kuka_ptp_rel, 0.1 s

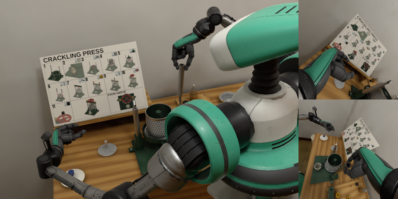R joints 68 43 -42 109 80 -83 18, 476 -83 365, -10 17 -98, 76 65 3, 7, tips 14 31 124, 15 61 125, 7 44 63, -10 43 56, -22 42 51. L joints 26 30 10 61 105 -65 -1, 590 330 193, 17 -97 -14, -98 -17 0, 24, tips 15 -20 124, 15 -73 126, 6 -44 74, -10 -40 66, -22 -39 59. Torso joints 309. Base. Camera -428 589 977, 72 -41 -56, -54 -84 -7

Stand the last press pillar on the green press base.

R: PTP_REL {A1 -0.12, A2 -0.21, A3 -0.16, A4 -0.11, A5 -0.28, A6 0.15, A7 -0.01}
R: GRIP(0.0)
R: SET_thumb({thumb_x 1.0, thumb_y 1.2, thumb_z -1.3})
L: PTP_REL {A1 0.08, A2 0.00, A3 -0.01, A4 -0.16, A5 0.01, A6 -0.05, A7 -0.07}
